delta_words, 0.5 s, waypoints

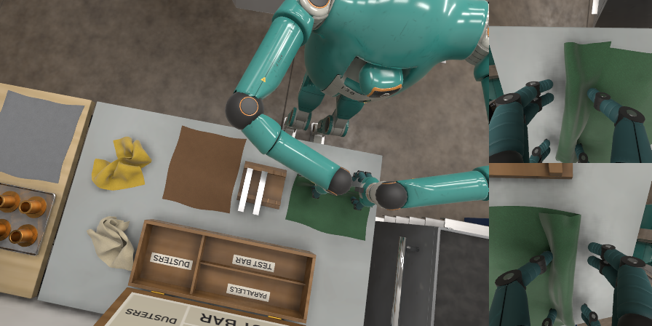R 249 930 104, 3 99 14, 20 -15 97, 53, tips 0 -36 146, 12 34 147, -12 34 147. L 383 930 66, 3 99 14, -20 14 -97, 51, tips 0 35 146, 12 -34 147, -12 -33 147. Base. Camera 1804, 0 99 17, 100 0 0

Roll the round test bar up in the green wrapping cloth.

R right 1 away 6 tipaway 1 close 1t500500500i500500500m500500500 L away 5 tipaway 0 open 1t500500500i500500500m500500500 B500500500
